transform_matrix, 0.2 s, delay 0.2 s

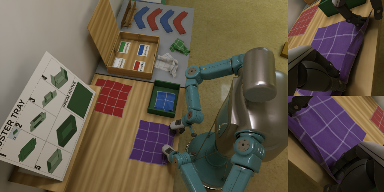R 367 89 22, -20 -1 -98, 98 4 -20, 21, tips 15 29 124, 21 65 125, 4 65 125. L 393 248 26, -7 5 -100, -78 62 9, 0, tips 15 -43 126, 22 -52 126, 6 -50 126. Base. Camera 437 618 1256, 13 -50 -85, -97 -25 0
right matrix: -0.043 0.979 -0.201 0.367 0.999 0.042 -0.009 0.089 0.000 -0.201 -0.980 0.022; gripper: 0.021; thumb: 0.015 0.029 0.124; index: 0.021 0.065 0.125; middle: 0.004 0.065 0.125
left matrix: -0.623 -0.779 -0.069 0.393 -0.782 0.621 0.055 0.248 0.000 0.088 -0.996 0.026; gripper: 0.000; thumb: 0.015 -0.043 0.126; index: 0.022 -0.052 0.126; middle: 0.006 -0.050 0.126
base: 0.000 0.000 0.000

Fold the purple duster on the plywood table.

right matrix: -0.044 0.994 -0.104 0.369 0.999 0.044 -0.002 0.089 0.002 -0.104 -0.995 0.020
left thumb: 0.019 -0.077 0.110; index: 0.019 -0.029 0.115; middle: 0.005 -0.038 0.119
